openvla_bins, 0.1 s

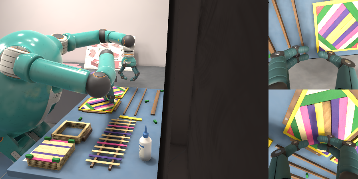R -131 62 1124, 1 94 34, -45 -30 84, 20, tips 0 -20 129, 12 18 131, -12 18 131. L -32 -56 1315, 0 94 34, -93 -12 33, 20, tips 0 20 130, 12 -18 131, -12 -18 131. Base. Camera 1272, 0 -94 -34

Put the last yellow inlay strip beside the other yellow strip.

140 131 112 127 149 135 41 128 128 128 128 128 128 128 128 128 128 128 128 128 128 128 42 128 128 128 128 128 128 128 128 128 128 128 128
